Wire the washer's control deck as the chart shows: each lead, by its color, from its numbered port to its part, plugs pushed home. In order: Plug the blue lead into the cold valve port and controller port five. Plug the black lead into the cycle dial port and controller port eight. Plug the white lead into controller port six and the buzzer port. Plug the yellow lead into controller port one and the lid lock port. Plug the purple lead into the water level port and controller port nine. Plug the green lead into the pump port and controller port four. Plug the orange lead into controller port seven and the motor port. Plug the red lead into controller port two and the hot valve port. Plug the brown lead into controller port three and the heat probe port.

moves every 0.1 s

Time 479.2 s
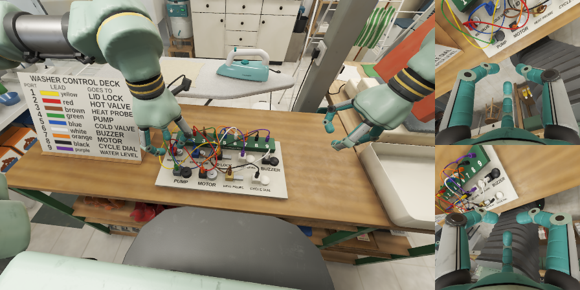C551 R571584318469595504537515408035t500475633i522513632m478513632e630565273 L469584316503600500599497488034t500525647i522488647m478488646e397528313

done
